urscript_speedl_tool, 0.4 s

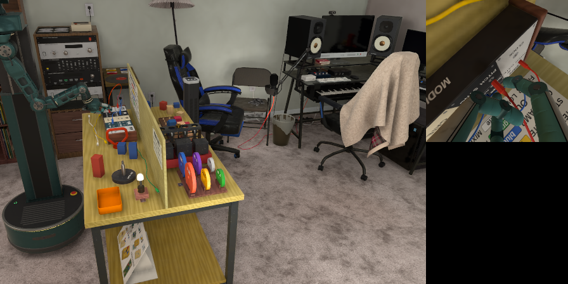R -674 889 2201, 59 55 59, 33 -83 45, 30, tips 0 29 106, 18 10 152, -18 10 152. Base. Camera 1792, 1 45 89, 100 -3 0

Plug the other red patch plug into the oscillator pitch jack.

speedl(in_tool([-0.003, 0.024, -0.007, 0.00, 0.00, 0.00]), a=5)
rq_move(203)
set_thumb([0.000, 0.000, 0.000])
set_index([0.000, 0.000, 0.000])
set_middle([0.000, 0.000, 0.000])
set_base([0.000, 0.000, 0.000])
